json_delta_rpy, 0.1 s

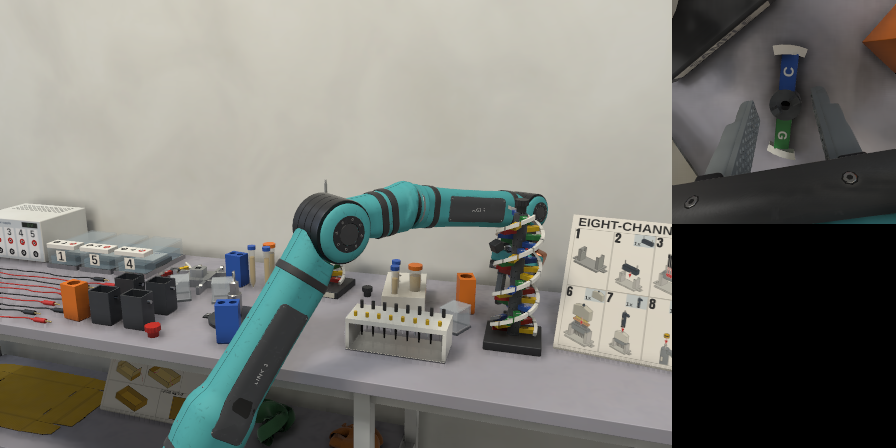R 849 -315 42, -24 2 -97, 9 100 0, 43. Base. Camera -494 -777 590, 78 57 -25, 58 -81 -1

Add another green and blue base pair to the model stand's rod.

{"arm": {"position": {"x": 0.2, "y": -0.2, "z": -3.9}}}
